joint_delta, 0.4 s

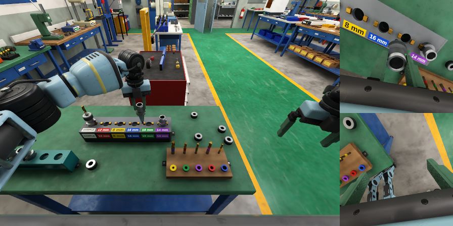R joints 101 80 -85 115 -85 98 -125, 356 -424 257, 1 0 -100, -33 -94 0, 110. L joints 94 19 -83 64 -95 95 -122, 565 138 213, 0 1 -100, 23 -97 -1, 31. Torso joints 519. Base. Head 0 42. Camera 93 0 600, 74 0 -67, 0 -100 0

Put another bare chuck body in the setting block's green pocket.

R499500500500500499500500 L500447494435493487444492 B500500500
